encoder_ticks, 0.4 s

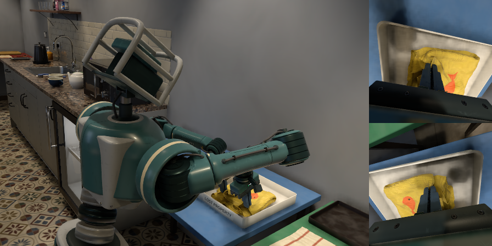R joints 105 25 -125 104 77 -55 -7, 490 -100 846, 31 1 -95, -95 -2 -31, 3. L joints 74 20 -87 97 -122 86 166, 489 31 845, 31 2 -95, 95 -3 31, 3. Torso joints 355. Base. Camera -380 -802 1507, 58 75 -31, 80 -60 5
3246,2330,623,3235,2924,1421,1971,3,2895,2272,1059,3149,655,3032,3938,3,355,0,0,2048

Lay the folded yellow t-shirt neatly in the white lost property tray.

3242,2329,621,3233,2918,1423,1975,0,2890,2271,1055,3148,650,3028,3939,0,355,0,0,2048
